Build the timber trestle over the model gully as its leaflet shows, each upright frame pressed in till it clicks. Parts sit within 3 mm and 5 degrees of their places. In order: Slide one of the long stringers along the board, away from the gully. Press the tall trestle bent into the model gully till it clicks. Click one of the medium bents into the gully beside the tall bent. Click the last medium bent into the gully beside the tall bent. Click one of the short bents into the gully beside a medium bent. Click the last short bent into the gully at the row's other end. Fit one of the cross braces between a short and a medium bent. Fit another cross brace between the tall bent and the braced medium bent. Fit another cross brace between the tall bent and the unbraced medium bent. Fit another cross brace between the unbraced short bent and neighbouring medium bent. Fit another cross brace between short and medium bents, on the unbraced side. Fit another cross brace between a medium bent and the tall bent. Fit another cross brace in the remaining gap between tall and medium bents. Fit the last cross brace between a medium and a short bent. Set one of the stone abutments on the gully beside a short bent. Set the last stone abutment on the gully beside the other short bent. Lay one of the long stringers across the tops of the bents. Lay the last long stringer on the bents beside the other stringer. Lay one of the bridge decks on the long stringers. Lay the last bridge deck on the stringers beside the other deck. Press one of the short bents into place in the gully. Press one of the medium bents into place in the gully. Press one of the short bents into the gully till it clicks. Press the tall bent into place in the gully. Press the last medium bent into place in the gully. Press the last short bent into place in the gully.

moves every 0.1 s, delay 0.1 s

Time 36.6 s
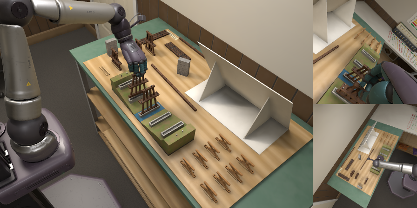C548 R482669452498600501562502422003t515539624i521558624m504557622r490540566l479539560e405583415

R500504498
R499504498
R500504498
R500505499
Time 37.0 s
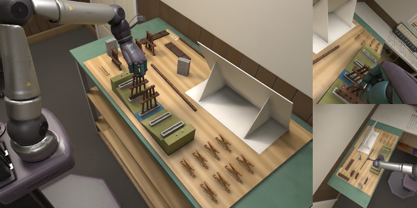C548 R482671452498600501563502422003t515539624i521558624m504557622r490540566l479539560e404583416

R502504500
R503503501
R501501500502500498500
R498502498503500497500
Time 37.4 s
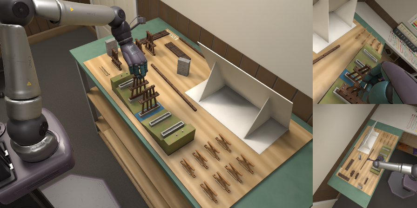C548 R483672452498600501563501422003t515539624i521558624m504557622r490540566l479539560e405583417

R495502495504500496500
R494502495504500495500
R495501496
R497500497
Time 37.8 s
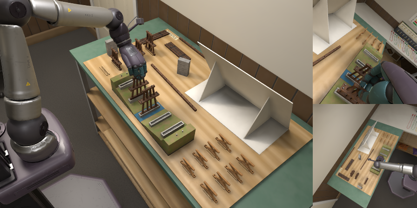C548 R482673452502600504563502422003t515539624i521558624m504557622r490540566l479539560e403582415

hold
hold
hold
R499501498
R499503498
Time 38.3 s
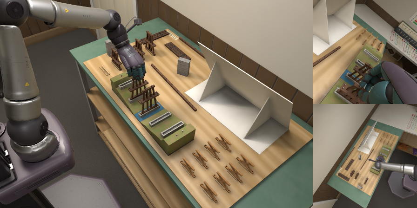C548 R481673451504600505563501422003t515539624i521558624m504557622r490540566l479539560e402582414

R499506498
R499507498
hold
hold
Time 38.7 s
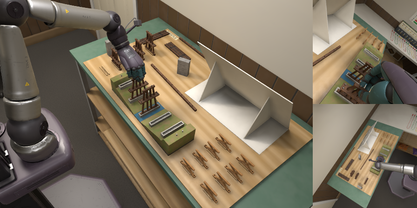C548 R481674451504600505563501422003t515539624i521558624m504557622r490540566l479539560e402582414

hold
Rt500510497i500496499m500496499
Rt500503499i500499500m500499500
Rt500499500i500501500m500501500
R500501499t500497500i500503500m500503500
R500491500t500495500i499505500m500505500
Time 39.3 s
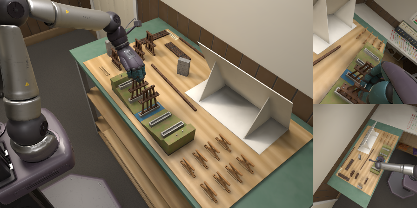C548 R481675451504600505563501422005t515538624i521559625m504558622r490540566l479539560e403582414

R500479502t500489500i501507501m501509502
R501468510500499500500t500492500i502503501m501506503
R502464520500496500500i502501500m501502502
R503469532499488500500i501500500m501499501
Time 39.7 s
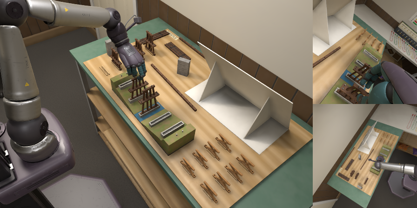C548 R481670452504600505563501422022t515529624i522565625m505566624r490540566l479539560e402581413

R504479541499478499500
R505490551499471499500i501501500m501500500
R506498558499468499500
R506504563499468499500
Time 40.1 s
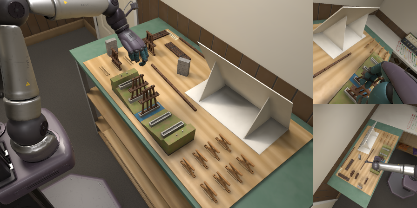C548 R483662465504600505577500436022t515528624i523565625m506565625r490540566l479539560e403582415

R507508565499468499500
R507509566500468499500
R507509566500468499500
R507509566500469500500
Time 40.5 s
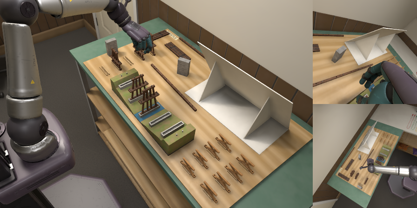C548 R485664486502600504595499468023t515528624i524566625m506565625r490540566l479539560e406586422

R507509566499469500500
R507509566499469500500
R507509566499468500500
R507509566500468500500
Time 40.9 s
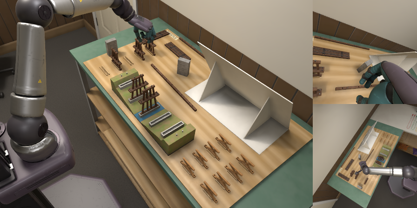C548 R487667508501600502600499502023t515528624i524566625m506565625r490540566l479539560e412593431

R507509566500468500500
R507509565500469500500
R507510561500471500500
R506512549500477500500
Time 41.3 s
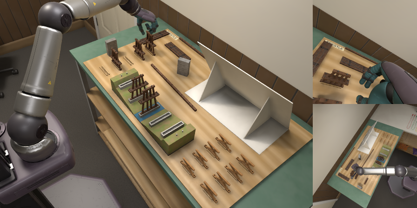C548 R490671530500600501593500537023t515528624i524566625m506565625r490540566l479539560e423605439

R505513534500483500500
R503510518
hold
hold
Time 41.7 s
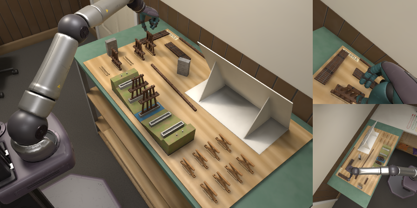C548 R491675543500600500583500556023t515528624i524566625m506565625r490540566l479539560e430618446

hold
R500499499
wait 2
R499506499
R499513499
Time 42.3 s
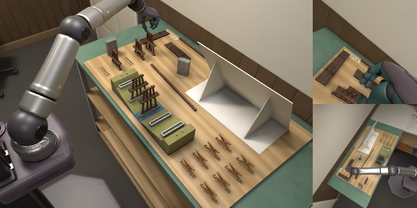C548 R492675544500600500582500557023t515528624i524566625m506565625r490540566l479539560e431619446

R499519499
R499518499
R499513499
hold
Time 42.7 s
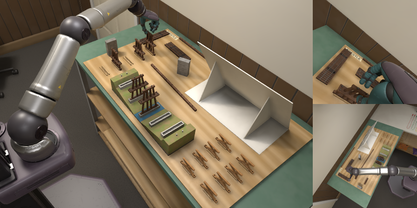C548 R491680544500600500582500557023t515528624i524566625m506565625r490540566l479539560e431619447

R500502498
hold
R500499498
hold
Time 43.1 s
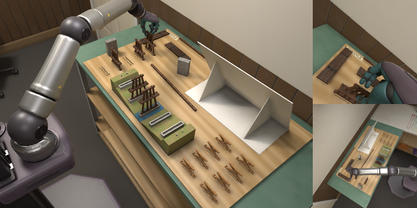C548 R491682544500600500582500557023t515528624i524566625m506565625r490540566l479539560e431620447

Rt500506500i498497500m499496499
Ri498495499m499494498
Rt500507500i498495499m499494498
Rt501508499i499494498m499495498
Rt501508499i500495499m499495499
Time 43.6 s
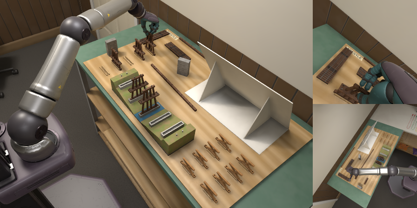C548 R491682544500600500582500557010t515535624i522561624m505559623r490540566l479539560e431620447

Rt502509498i500495499m499495498
Rt501510498i500496499m499495498
Rt501512496i499495498m500494497
Rt501512496
Rt500513496
Rt500514495
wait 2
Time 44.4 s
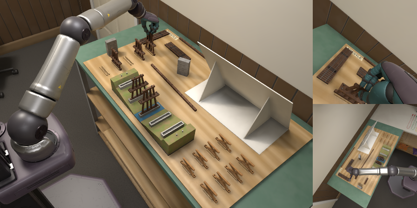C548 R491682544500600500582500557003t515539624i521558624m504557622r490540566l479539560e431620447

R500490498
R500481498
R500474498
R499474498
R499481499
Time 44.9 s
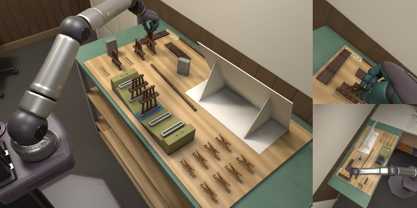C548 R492679544500600500582500557003t515539624i521558624m504557622r490540566l479539560e431619446

hold
R500495499
hold
hold
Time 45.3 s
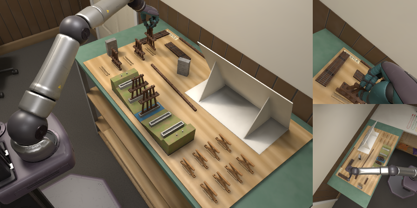C548 R491674544500600500582500557003t515540624i521558624m504557622r490540566l479539560e431619446

hold
R500488493
R501478486500501500500
R503467471500507500500
R505464457500515500500
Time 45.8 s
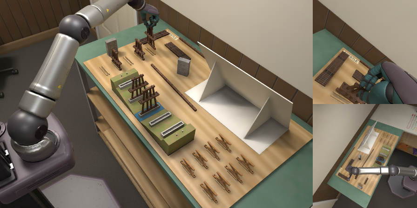C548 R492671543500600500582500557003t515540624i521558624m504557622r490540566l479539560e430617445

R506463445500520501500
R506465438499522501500
R507466435499523501500
R507467435499523501500
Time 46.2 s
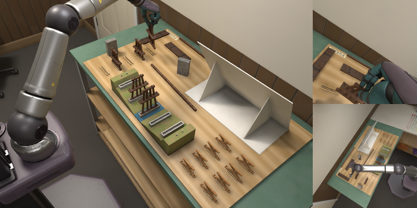C548 R493660528499600500591500541003t515540624i521558624m504557622r490540566l479539560e425603436

R507468434499523501500
R508470433499523501500
R508472432499523501500
R508475431499523501500
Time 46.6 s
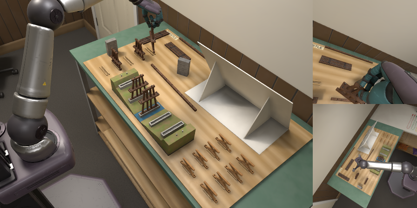C548 R495649507498600500599502517003t515540624i521558624m504557622r490540566l479539560e419592426

R507478431499523501500
R507480430499523501500
R508484429498522501500
R508487428498521501500
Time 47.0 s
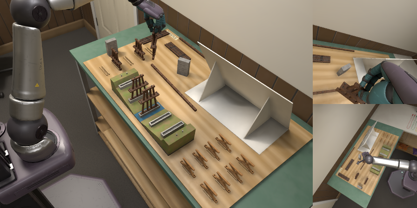C548 R498642485497600501600503491003t515540624i521558624m504557622r490540566l479539560e415584416

R508491428498520501500
R508494428499520501500
R508498428499520501500
R508501427498520501500
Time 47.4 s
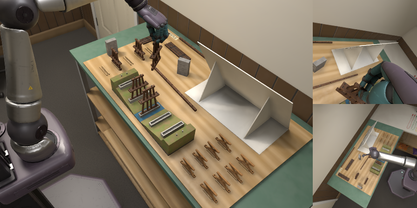C548 R500639465497600500596503471003t515540624i521558624m504557622r490540566l479539560e411580407

R508504427498520501500
R508507429499520501500
R507514434499521501500
R507522441498521501500
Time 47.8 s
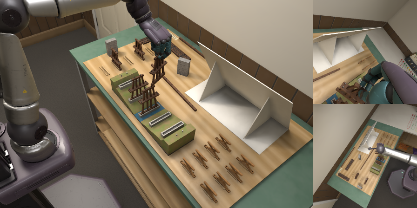C548 R503640439495600500585504448003t515540624i521558624m504557622r490540566l479539560e409577399

R505530454498518501500
R503534466499513501500
R502537477499510500500
R501539485499508500500
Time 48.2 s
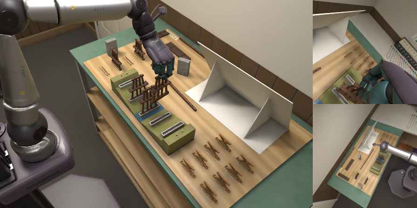C548 R505649423494600499572504431003t515540624i521558624m504557622r490540566l479539560e410577398

R500541491499507500500
R499541495500507500500
R499536497500506500500
R499529498500505500500
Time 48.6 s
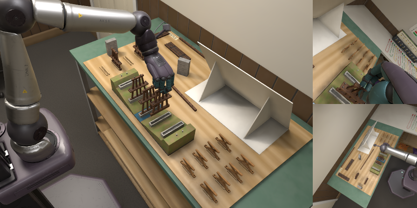C548 R505662419494600499566503425003t515540624i521558624m504557622r490540566l479539560e413579403

R500518499
R500509499
hold
hold
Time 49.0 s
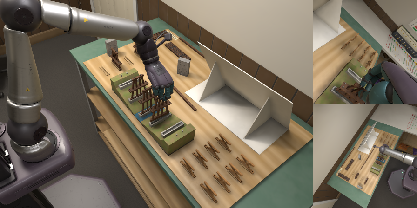C548 R505669419494600499563503422003t515540624i521558624m504557622r490540566l479539560e415580406

hold
R500501499
R500503499500500499500
R500504499
R500504499
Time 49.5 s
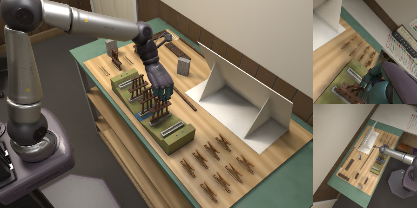C548 R505670419494600499563503422003t515540624i521558624m504557622r490540566l479539560e415580407

R500504499
R500505499
R502504500
R503503502
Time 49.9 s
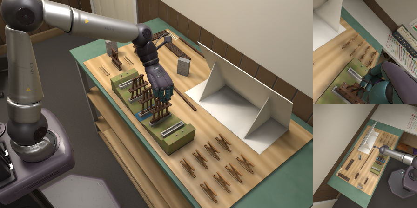C548 R505672419494600499563503422003t515540624i521558624m504557622r490540566l479539560e415581407

R502503501501500499500
R498504499502500497500
R495505496503500496500
R494506495504500496500
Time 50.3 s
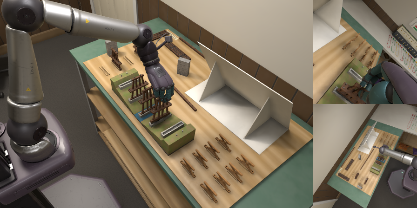C548 R506672420496600500563503422003t515539624i521558624m504557622r490540566l479539560e415581407

R495505496503500497500
hold
hold
hold
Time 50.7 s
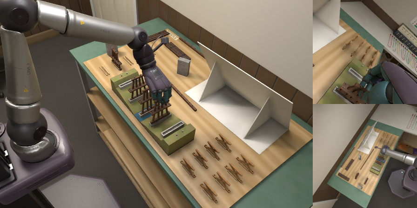C548 R504673419500600503563503422003t514539624i521558624m504557622r490540566l479539560e413579405

hold
R501498500
R501494500
R503492502497500503500
R504492503494500506500
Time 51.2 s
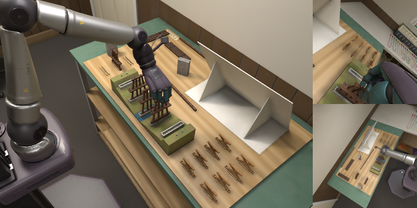C548 R505672419500600503563503422003t515539624i521558624m504557622r490540566l479539560e413579405

R503494503
hold
hold
hold
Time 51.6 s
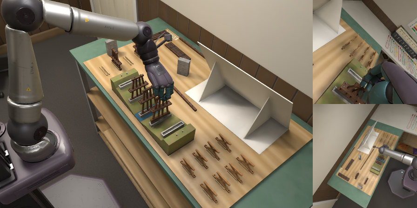C548 R505670420495600498563502422003t515539624i521558624m504557622r490540566l479539560e415581407

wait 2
R500501497502499501500
R500502496504499502500
R500503496505499502500
R500504498
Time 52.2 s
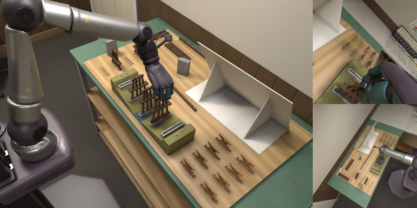C548 R505670419493600499563503423003t515539624i521558624m504557622r490540566l479539560e415580407

R500505499
R500505499
R502504500
R503502501
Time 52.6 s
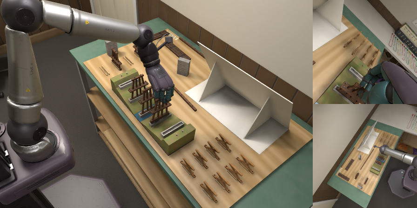C548 R505672419492600502564507423003t515539624i521558624m504557622r490540566l479539560e416580406

R501502500501500498500
R498502498502500497500
R495502496503500495500
R494502495503500495500
